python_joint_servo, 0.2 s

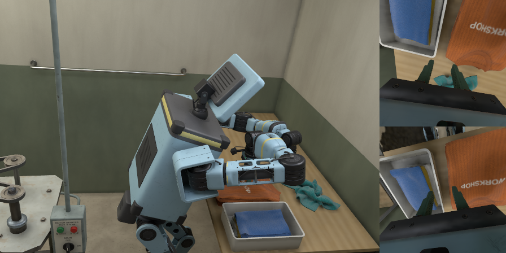R joints 123 19 -99 121 99 -82 99, 338 -39 1014, 0 -4 -100, -1 100 -4, 44. L joints 102 1 -74 72 78 -100 67, 516 -46 1014, 1 -4 -100, 3 100 -4, 44. Torso joints 461. Base. Camera -290 -1289 1981, 22 85 -47, 98 -19 11
right.servo_j([2.154, 0.339, -1.728, 2.109, 1.735, -1.430, 1.730])
right.gripper.move(0.044)
left.servo_j([1.774, 0.025, -1.285, 1.259, 1.357, -1.750, 1.164])
left.gripper.move(0.044)
torso.move(0.461)
base.move(0.000, 0.000, 0.000)

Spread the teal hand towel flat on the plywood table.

right.servo_j([2.153, 0.338, -1.728, 2.106, 1.736, -1.430, 1.729])
left.servo_j([1.774, 0.026, -1.285, 1.258, 1.358, -1.749, 1.162])
base.move(0.012, 0.032, 0.000)
